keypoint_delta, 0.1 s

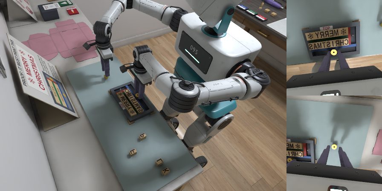R -154 762 822, 0 100 0, -45 0 89, 38. L 30 779 685, 0 100 0, -52 0 85, 29. Base. Camera 1626, 5 75 65, 100 -7 0

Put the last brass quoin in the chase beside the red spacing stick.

R500500500 L498500502485500485515500514 B500500500
